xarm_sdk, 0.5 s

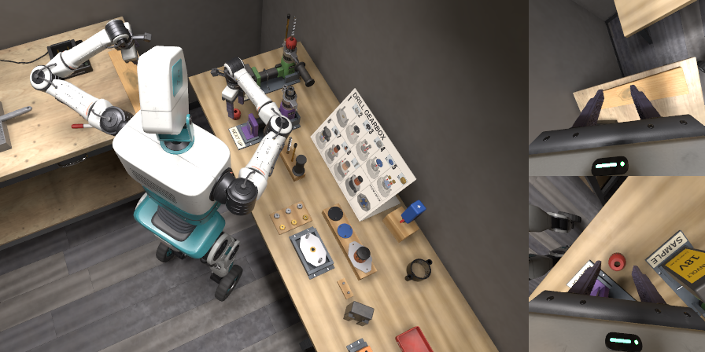R 481 75 61, 0 -1 -100, 100 6 0, 72. L 372 461 249, 36 25 -90, -63 -64 -43, 62. Base. Camera -346 -517 1506, 39 20 -90, 53 -85 4
right.set_servo_cartesian([481.3, 74.7, 60.7, -179.8, 0.3, 93.3])
right.set_gripper_position(481)
left.set_servo_cartesian([371.7, 460.7, 249.3, -154.3, -4.5, -46.5])
left.set_gripper_position(414)
base.move(0.0, 0.0, 0.0)

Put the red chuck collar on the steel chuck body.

right.set_servo_cartesian([481.5, 75.9, 43.0, -180.1, -0.3, 93.7])
left.set_servo_cartesian([371.5, 460.7, 249.4, -154.3, -4.6, -46.5])
